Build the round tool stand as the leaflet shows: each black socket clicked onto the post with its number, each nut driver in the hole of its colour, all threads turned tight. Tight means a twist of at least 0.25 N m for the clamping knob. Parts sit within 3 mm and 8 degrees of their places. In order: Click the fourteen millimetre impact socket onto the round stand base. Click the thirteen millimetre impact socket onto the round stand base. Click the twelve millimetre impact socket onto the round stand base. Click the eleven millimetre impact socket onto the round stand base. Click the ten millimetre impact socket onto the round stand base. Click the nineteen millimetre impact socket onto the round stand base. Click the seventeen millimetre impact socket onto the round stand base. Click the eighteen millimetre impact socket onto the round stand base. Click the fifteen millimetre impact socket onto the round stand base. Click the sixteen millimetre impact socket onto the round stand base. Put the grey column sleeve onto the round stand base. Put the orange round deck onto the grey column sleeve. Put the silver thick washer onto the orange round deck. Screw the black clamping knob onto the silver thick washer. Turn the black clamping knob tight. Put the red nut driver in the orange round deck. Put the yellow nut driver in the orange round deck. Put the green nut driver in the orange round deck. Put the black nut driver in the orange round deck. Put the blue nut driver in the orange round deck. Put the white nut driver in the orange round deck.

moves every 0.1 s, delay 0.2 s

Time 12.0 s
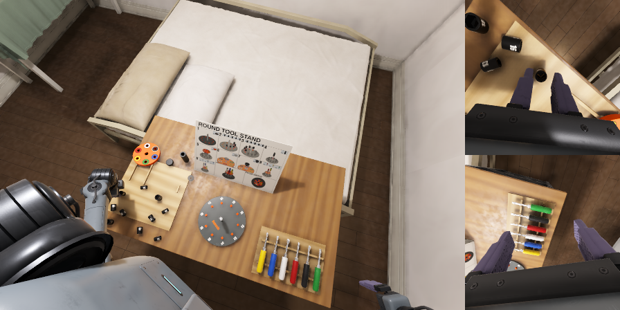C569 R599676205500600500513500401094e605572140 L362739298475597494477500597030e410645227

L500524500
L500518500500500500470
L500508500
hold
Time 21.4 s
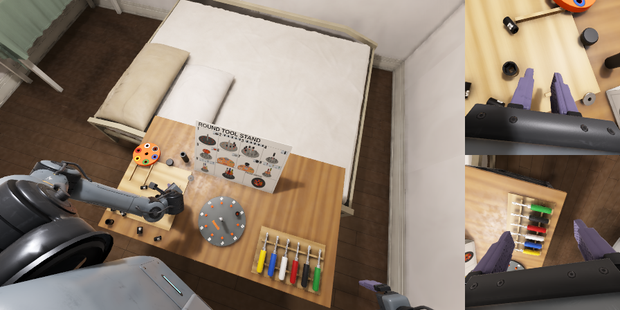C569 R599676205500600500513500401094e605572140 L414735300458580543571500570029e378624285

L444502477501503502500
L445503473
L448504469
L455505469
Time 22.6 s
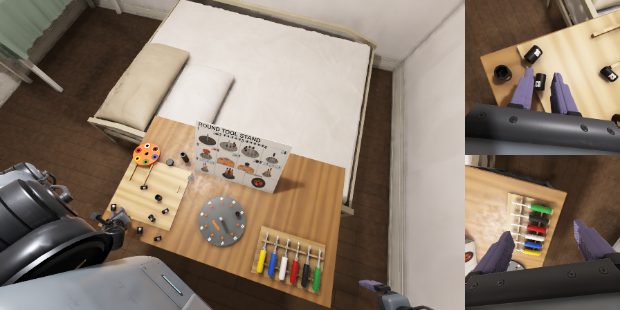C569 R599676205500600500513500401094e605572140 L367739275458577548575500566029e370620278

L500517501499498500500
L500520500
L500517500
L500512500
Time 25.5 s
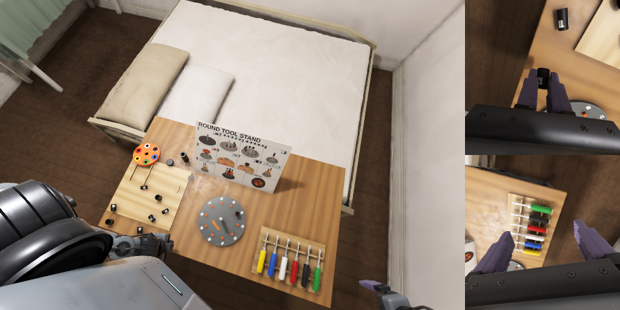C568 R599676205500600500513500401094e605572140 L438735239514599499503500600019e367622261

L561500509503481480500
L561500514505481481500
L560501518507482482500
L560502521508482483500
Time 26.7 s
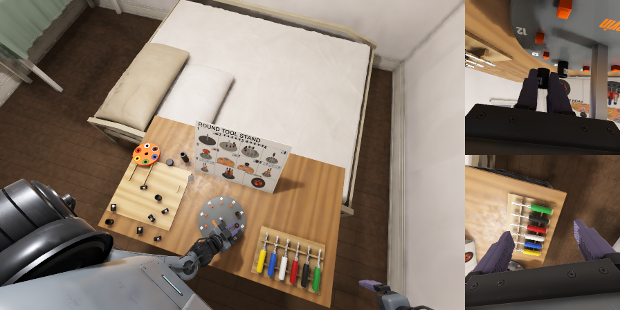C569 R599676205500600500513500401094e605572140 L505739261560565548437500578019e407646236

hold
hold
hold
L499502500500501499500
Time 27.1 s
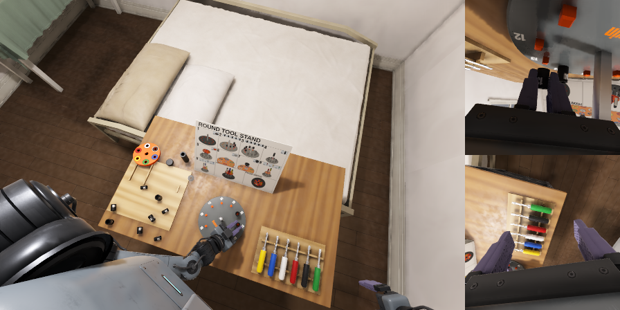C569 R599676205500600500513500401094e605572140 L505741261560564548437500578019e407646236

L499505500500502499500
L499507501
L500507500
L500507499
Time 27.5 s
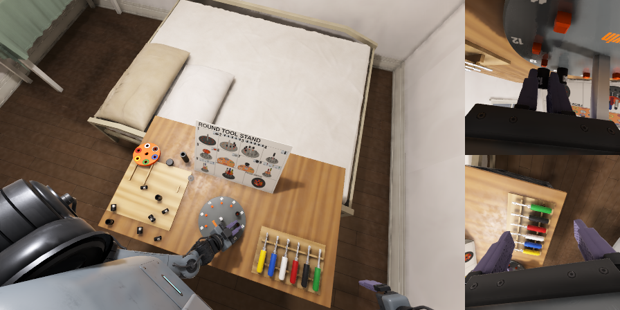C569 R599676205500600500513500401094e605572140 L504742262561564547438500579019e408647237

L500507499
L499508499
L499508499
hold
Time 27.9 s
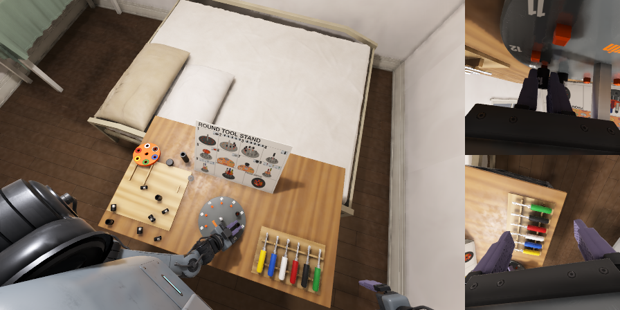C568 R599676205500600500513500401094e605572140 L505745261562563548438501579019e410647236

hold
L499504499
L499505499
hold
hold
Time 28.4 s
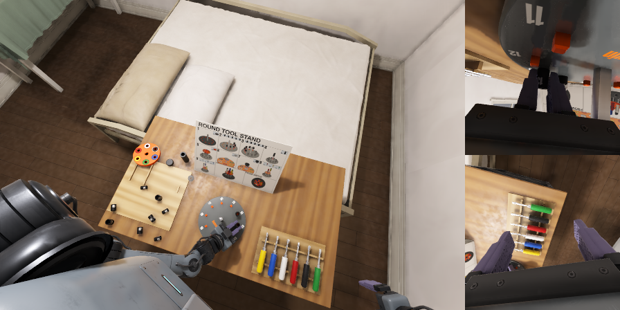C568 R599676205500600500513500401094e605572140 L505746261561563548438500579019e411647236

L500500499500500500512
hold
hold
hold
hold
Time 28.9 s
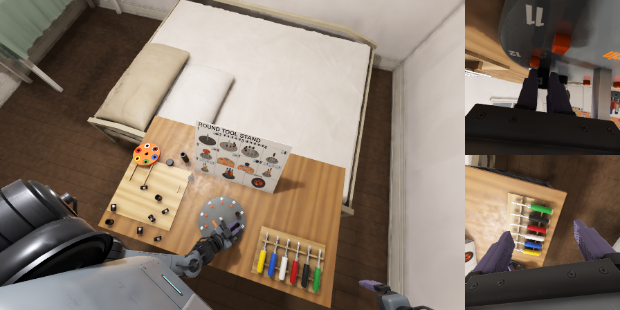C568 R599676205500600500513500401094e605572140 L505745261561562548438500579019e411647236

hold
L500497501
L499492501499500501500
L498484500
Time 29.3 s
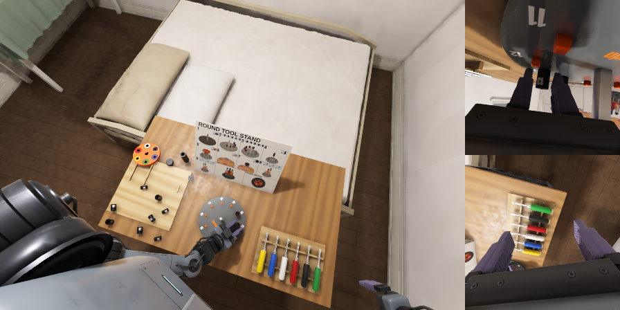C569 R599676205500600500513500401094e605572140 L505745261561563548438500579031e410647236

L498476499
L495470498500501501500
L490465495499501502500
L479463492497502504500
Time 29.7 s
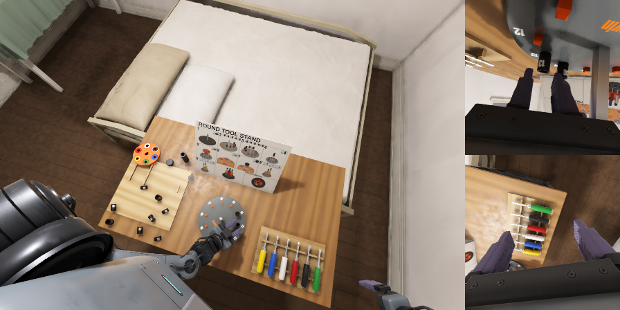C569 R599676205500600500513500401094e605572140 L504735261561564547439500579031e402645237

L467463487495503507500
L456467487493505510500
L449471487492506512500e453470518
L444476490492506513495e456468523
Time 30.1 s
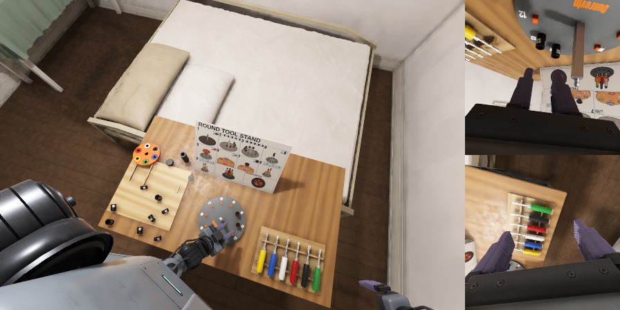C568 R599676205500600500513500401094e605572140 L490719256556574539443500582031e384636239

L441481493491506514500
L440485497491506516500
L439488502491507517500
L440492507491507518500
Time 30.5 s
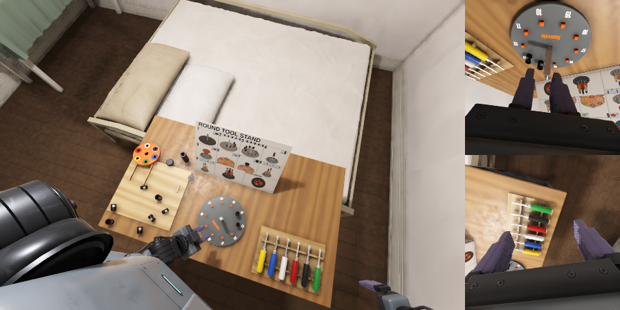C569 R599676205500600500513500401094e605572140 L465710252541588523451500587026e366621250

L442495511492507518500
L448498513493507516500
L454500515493506515500
L460501517494505514500
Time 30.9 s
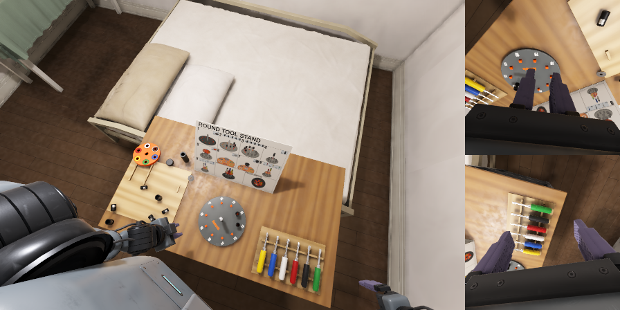C568 R599676205500600500513500401094e605572140 L440707256519598508461500592026e357604271

L465502518496505512500
L467504518496505512500
L467506519496504512500
L466507523496504513500
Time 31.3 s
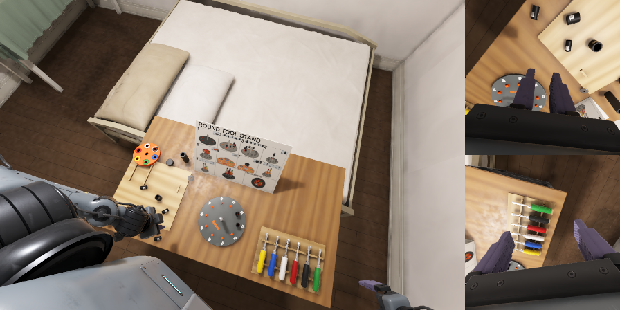C568 R599676205500600500513500401094e605572140 L424707263501600500468500595026e358595286

L465508526496505514500
L464510531496505515500
L463513535496505516500
L463517540496506516500
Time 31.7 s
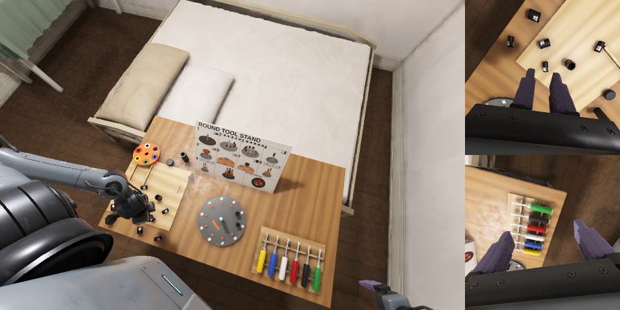C568 R599676205500600500513500401094e605572140 L410711274481598495475500597026e361596290

L465522543496506516500
L469527544497505516500
L474532542498504514500
L480534536499504511500
